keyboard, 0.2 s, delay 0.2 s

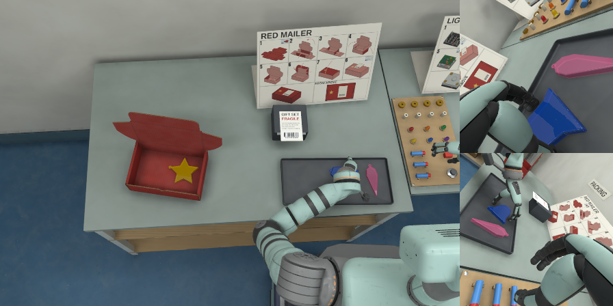R 691 1243 467, -8 100 4, -89 -9 45, 40, tips 13 13 104, 18 65 105, 3 66 105. L 411 1377 449, 0 100 0, -40 0 -92, 68, tips 13 1 104, 18 -80 105, 3 -79 105. Base. Camera 1395, 1 93 36, 100 -1 0

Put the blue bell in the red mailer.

R> x1 L> x10 thumb 0 -2 0 index 0 2 0 middle 0 2 0
